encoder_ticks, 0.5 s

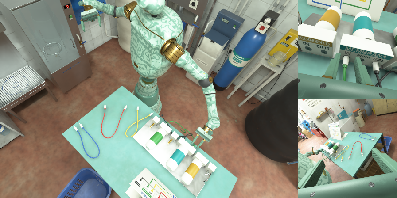R joints -9 57 36 126 -80 88 -51, 331 -286 436, 33 89 -31, 86 -41 -29, 110. L joints -48 34 47 60 -54 52 -115, 99 718 64, 82 22 -52, 25 -97 -1, 33. Torso joints 501. Base. Camera 636 741 1186, -36 -38 -85, -82 56 9
1945,2695,2453,3476,1137,3045,1468,110,1505,2438,2584,2729,1436,2644,738,33,501,0,0,2048

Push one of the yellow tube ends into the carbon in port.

1947,2697,2451,3476,1137,3043,1470,110,1486,2308,2634,3039,1497,2260,1008,33,501,0,0,2048
